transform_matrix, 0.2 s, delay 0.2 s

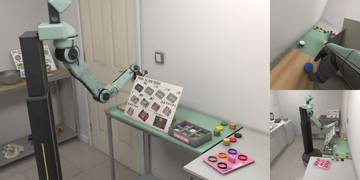R 641 247 60, 16 7 -98, 49 -87 1, 32, tips 19 21 149, 20 92 150, 8 52 90, -13 48 80. Base. Camera 219 -1857 891, 13 93 -33, 99 -15 -4
matrix: 0.860 0.486 0.157 0.641 0.480 -0.874 0.074 0.247 0.173 0.011 -0.985 0.060; gripper: 0.032; thumb: 0.019 0.021 0.149; index: 0.020 0.092 0.150; middle: 0.008 0.052 0.090; ring: -0.013 0.048 0.080
base: 0.000 0.000 0.000

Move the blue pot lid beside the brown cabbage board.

matrix: 0.856 0.494 0.153 0.655 0.485 -0.869 0.093 0.247 0.179 -0.006 -0.984 0.032; thumb: 0.019 0.020 0.149; index: 0.019 0.092 0.150
